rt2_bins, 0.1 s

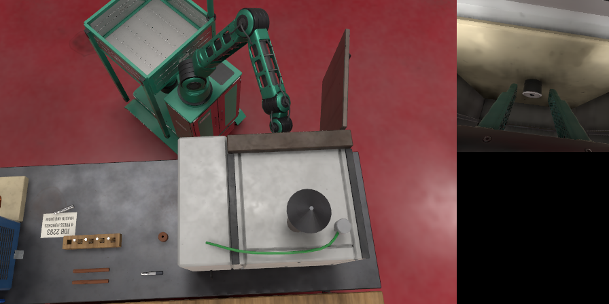R 933 -224 140, 54 -54 -64, 71 70 0, 57. Camera 1035 -628 1632, -23 24 -94, 74 68 -1

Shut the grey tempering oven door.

0 116 141 134 128 128 128 142
